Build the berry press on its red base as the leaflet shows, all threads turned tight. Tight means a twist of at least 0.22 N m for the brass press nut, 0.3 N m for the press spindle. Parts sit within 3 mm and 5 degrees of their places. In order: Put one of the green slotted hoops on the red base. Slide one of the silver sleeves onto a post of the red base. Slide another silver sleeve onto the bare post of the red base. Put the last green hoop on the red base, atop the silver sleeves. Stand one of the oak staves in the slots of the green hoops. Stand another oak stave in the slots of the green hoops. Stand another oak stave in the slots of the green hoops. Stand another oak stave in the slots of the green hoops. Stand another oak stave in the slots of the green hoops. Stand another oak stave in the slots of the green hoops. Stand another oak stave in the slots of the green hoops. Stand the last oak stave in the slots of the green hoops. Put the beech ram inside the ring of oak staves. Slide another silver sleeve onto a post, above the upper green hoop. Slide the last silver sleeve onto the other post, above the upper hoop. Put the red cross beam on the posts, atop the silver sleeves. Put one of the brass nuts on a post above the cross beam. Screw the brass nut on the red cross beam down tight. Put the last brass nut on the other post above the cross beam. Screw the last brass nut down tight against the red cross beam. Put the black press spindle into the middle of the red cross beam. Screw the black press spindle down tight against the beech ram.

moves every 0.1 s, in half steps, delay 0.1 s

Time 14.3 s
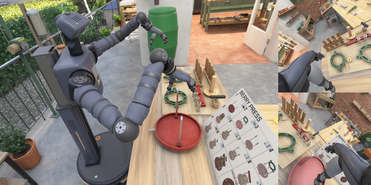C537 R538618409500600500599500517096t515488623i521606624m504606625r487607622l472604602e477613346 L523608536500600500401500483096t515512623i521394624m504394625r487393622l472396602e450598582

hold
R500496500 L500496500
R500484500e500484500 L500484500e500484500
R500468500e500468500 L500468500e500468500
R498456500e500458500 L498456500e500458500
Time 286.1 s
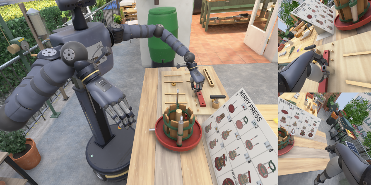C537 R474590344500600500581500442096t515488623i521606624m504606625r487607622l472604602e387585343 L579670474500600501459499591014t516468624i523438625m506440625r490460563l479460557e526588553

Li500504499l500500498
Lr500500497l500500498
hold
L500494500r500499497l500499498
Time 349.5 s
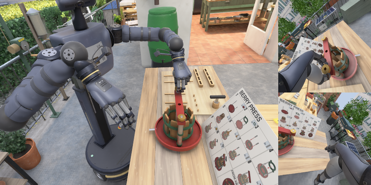C537 R474590344500600500581500442096t515488623i521606624m504606625r487607622l472604602e387585343 L538624419500600500485500599025t515476625i523435625m507435625r490457556l478458551e535586522

hold
hold
L500504502
L500508502
L500508500502498502500
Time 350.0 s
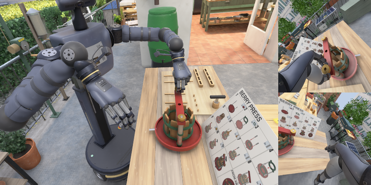C537 R473590344500600500581500442096t515488623i521606624m504606625r487607622l472604602e387585343 L538625419500600500485500599026t515476625i523435625m507435625r490457556l478458551e535587522

L500506500t501488497i499506498m500505498
L500504500t500496499i500502499m500502499
Lt500501500i500499500m500499500
Lt500502500i500498500m500498500
Lt500503500i500497500m500497500
Lt500504500i500496500m500496500
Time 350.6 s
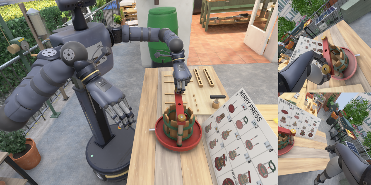C537 R473590344500600500581500442096t515488623i521606624m504606625r487607622l472604602e387585343 L538626419499600501484499599030t515478625i523433625m507434625r490457556l478458551e535587522

Lt500504500i500494500m500493500r500502504l500501503
L500500500t500501500
Lr500502507l501502506
Lr500500504l500501503
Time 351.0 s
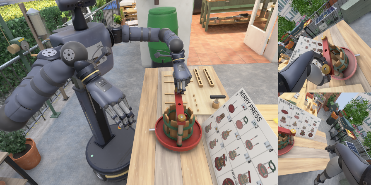C537 R473590344500600500581500442096t515488623i521606624m504606625r487607622l472604602e387585343 L538626419499600501484499599039t515481625i523428625m507427625r490459559l478459553e535587522

Lr500500504
Lr500500502l500500502
Lr500500502
Lr500500502
Ll500500502
